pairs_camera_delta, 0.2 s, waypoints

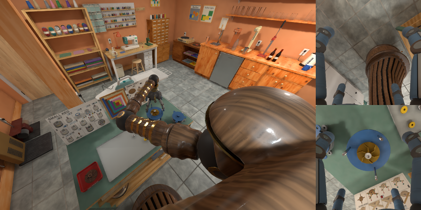R -32 -4 1035, 0 70 72, -78 -45 44, 195, tips 0 -110 179, 110 0 179, 0 109 179, -110 0 179. L -465 929 386, -1 70 72, -76 -47 45, 195, tips 0 110 179, 110 0 179, 0 -110 179, -110 0 179. Base. Head -36 46. Camera 1791, 0 -70 -72

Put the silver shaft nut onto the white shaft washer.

R: position x=+0 y=+0 z=+0 grip=-7 thumb thumb_x=+0 thumb_y=+9 thumb_z=+0 index index_x=-6 index_y=+0 index_z=+0 middle middle_x=+0 middle_y=-6 middle_z=+0 ring ring_x=+6 ring_y=+0 ring_z=+0 | L: position x=+0 y=+0 z=+0 rotation rx=-0.1 ry=+0.5 rz=+0.0 | base forward=+0 left=+0 turn_left=+0.0
